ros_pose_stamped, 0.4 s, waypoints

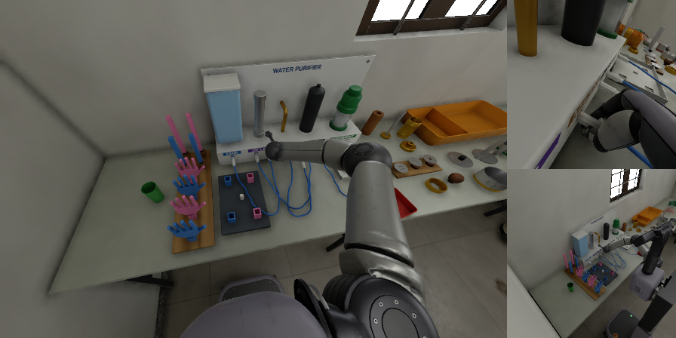R 612 -268 26, 48 0 -88, 0 -100 0, 0, tips 9 38 101, 15 42 102, 5 39 51, -8 36 47. Base. Head -11 53. Camera 122 -16 620, 59 -11 -80, -19 -98 0
pose: {position: {x: 0.6118, y: -0.2679, z: 0.0261}, orientation: {x: 0.969, y: -0.002, z: 0.245, w: 0.002}}
gripper: {position: 0.0000}
thumb: {thumb_x: 0.0087, thumb_y: 0.0380, thumb_z: 0.1009}
index: {index_x: 0.0146, index_y: 0.0420, index_z: 0.1022}
middle: {middle_x: 0.0054, middle_y: 0.0391, middle_z: 0.0515}
ring: {ring_x: -0.0082, ring_y: 0.0364, ring_z: 0.0466}
base: {forward: 0.0000, left: 0.0000, turn_left: 0.000}
head: {pan: -0.193, tilt: 0.924}

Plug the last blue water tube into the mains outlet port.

pose: {position: {x: 0.6087, y: -0.2683, z: 0.0276}, orientation: {x: 0.968, y: 0.001, z: 0.253, w: 0.002}}
thumb: {thumb_x: 0.0202, thumb_y: 0.0752, thumb_z: 0.0719}
index: {index_x: 0.0235, index_y: 0.0064, index_z: 0.0695}
middle: {middle_x: 0.0054, middle_y: 0.0375, middle_z: 0.0530}
ring: {ring_x: -0.0082, ring_y: 0.0361, ring_z: 0.0472}
base: {forward: 0.0003, left: 0.0000, turn_left: 0.000}
